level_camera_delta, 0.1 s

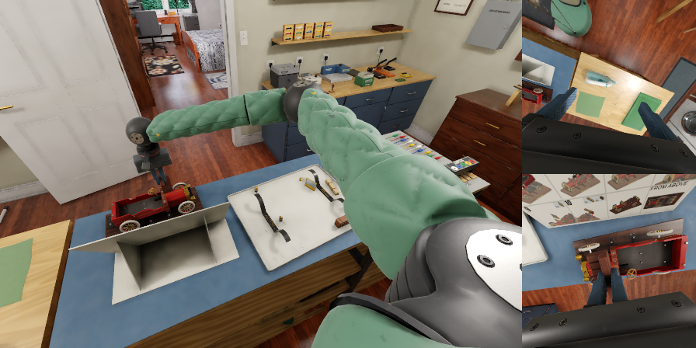R -368 583 620, 0 100 0, -88 0 -47, 10. L -763 132 -106, 0 100 0, -83 0 -56, 110. Base. Head -34 41. Camera 788, 0 66 75, 100 -1 0

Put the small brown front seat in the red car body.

R435512488501502501490 L500500500 B500500500
